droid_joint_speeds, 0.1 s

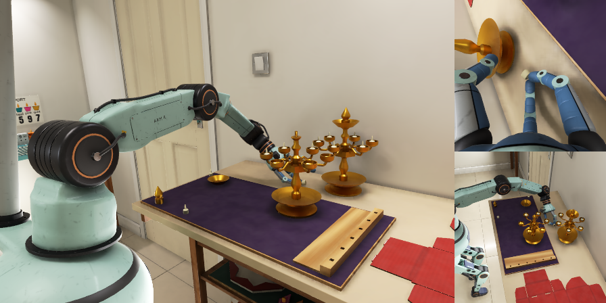R joints -5 67 45 -54 70 -67, 670 -131 26, 7 -75 -66, -8 66 -75, 40, tips 0 -66 147, 5 2 144, -11 6 147. Torso joints 245. Base. Camera -299 -571 418, 76 60 -25, 60 -79 -6

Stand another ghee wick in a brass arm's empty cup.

[-0.09, -0.04, 0.12, 0.00, 0.03, 0.12, 0.73, 0.000, 0.000, 0.000, 0.000, 0.000, 0.000, 0.000, 0.000, 0.000, 0.000, 0.000, 0.000, 0.00]
